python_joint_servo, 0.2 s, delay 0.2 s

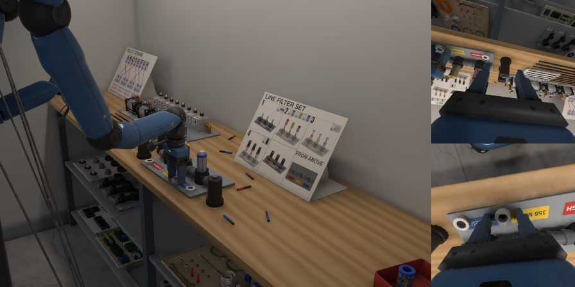R joints -20 17 74 0 -91 21, 510 -56 28, 0 0 -100, 0 100 0, 54. L joints 2 -34 139 1 -71 -2, 354 220 166, 57 0 -82, 0 100 0, 55. Torso joints 818. Base. Camera -237 -1327 711, 55 76 -35, 81 -58 0
right.servo_j([-0.357, 0.297, 1.283, -0.003, -1.582, 0.359])
right.gripper.move(0.054)
left.servo_j([0.033, -0.586, 2.432, 0.022, -1.234, -0.035])
left.gripper.move(0.055)
torso.move(0.818)
base.move(0.000, 0.000, 0.000)

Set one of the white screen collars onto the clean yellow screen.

right.servo_j([-0.355, 0.296, 1.279, -0.003, -1.575, 0.356])
right.gripper.move(0.023)
